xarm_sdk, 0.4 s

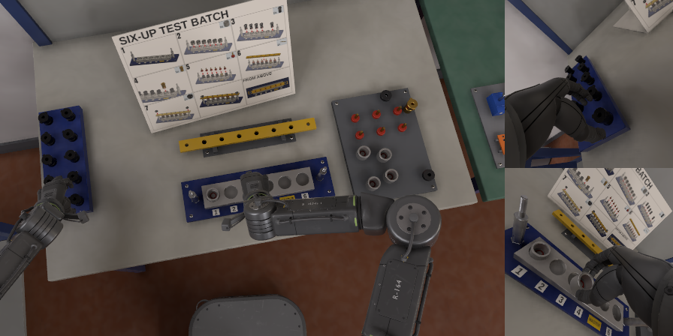R 488 -36 73, -1 -1 -100, 99 12 -1, 27, tips 12 18 104, 20 57 105, 6 58 105, -9 36 47, -18 35 43. L 501 414 64, 0 1 -100, -97 -23 0, 51, tips 13 -7 104, 20 -71 105, 5 -72 105, -8 -33 56, -18 -33 50. Base. Camera 264 -34 1170, 25 -1 -97, -6 -100 0
right.set_servo_cartesian([488.2, -36.0, 73.0, -179.4, 0.4, 96.7])
right.set_gripper_position(284)
right.move_thumb(12.3, 18.4, 104.3)
right.move_index(20.3, 57.4, 105.1)
right.move_middle(5.8, 58.4, 105.2)
right.move_ring(-8.7, 35.5, 47.4)
right.move_little(-18.1, 34.8, 43.0)
left.set_servo_cartesian([501.2, 413.9, 63.6, 179.9, 0.4, -76.6])
left.set_gripper_position(543)
left.move_thumb(12.8, -7.3, 104.4)
left.move_index(19.6, -71.1, 105.5)
left.move_middle(5.4, -71.6, 105.2)
left.move_ring(-8.3, -33.5, 55.7)
left.move_little(-17.9, -32.9, 50.1)
base.move(0.0, 0.0, 0.0)

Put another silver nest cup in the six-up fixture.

right.set_servo_cartesian([505.7, 13.6, 54.1, -179.9, 0.0, 96.7])
right.set_gripper_position(130)
right.move_thumb(13.4, 34.6, 100.4)
right.move_index(19.2, 49.7, 103.3)
right.move_middle(5.3, 50.0, 102.4)
right.move_ring(-8.9, 35.7, 47.2)
right.move_little(-17.8, 34.8, 42.9)
left.set_servo_cartesian([501.2, 414.1, 63.5, 179.9, 0.3, -76.6])
left.set_gripper_position(542)
left.move_thumb(12.9, -7.1, 104.4)
left.move_index(19.5, -71.2, 105.5)
left.move_middle(5.3, -71.1, 105.3)
left.move_ring(-8.4, -34.3, 54.9)
left.move_little(-17.2, -32.3, 49.5)
base.move(0.1, 0.1, 0.0)
